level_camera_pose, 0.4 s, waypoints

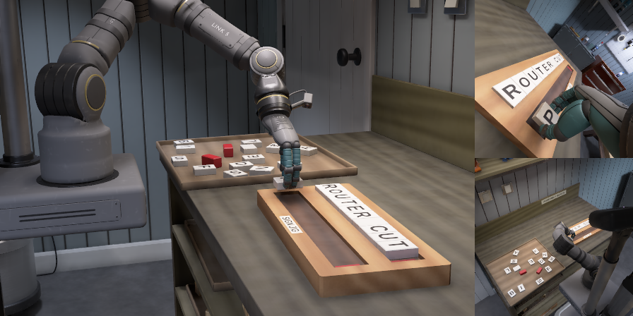R 83 310 1157, 0 100 0, 17 0 -99, 29, tips 13 18 104, 17 60 105, 3 60 106. Base. Camera 369, -1 23 97, 100 3 0
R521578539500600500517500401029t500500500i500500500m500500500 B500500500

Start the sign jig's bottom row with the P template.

R521580540500600499517499402014t501514497i500491498m500494499
